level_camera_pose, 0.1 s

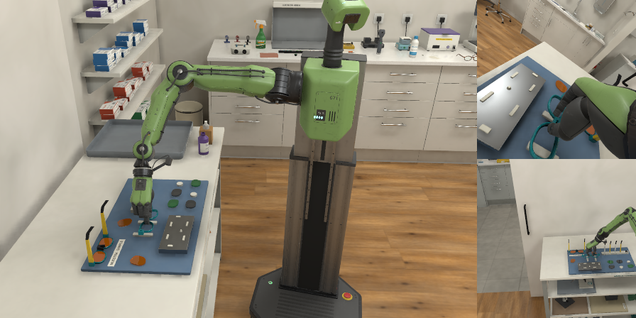R -292 849 1191, 2 100 0, -3 0 -100, 6, tips 15 32 124, 15 62 125, 6 44 65, -10 42 58. Base. Camera 915, 0 46 89, 100 -1 0
R427712548502600500497500400006t500500500i500500500m500500500r500500500 B500500500

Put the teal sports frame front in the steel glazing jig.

R436711544506600500498500400000t501507498i501494498m500500501
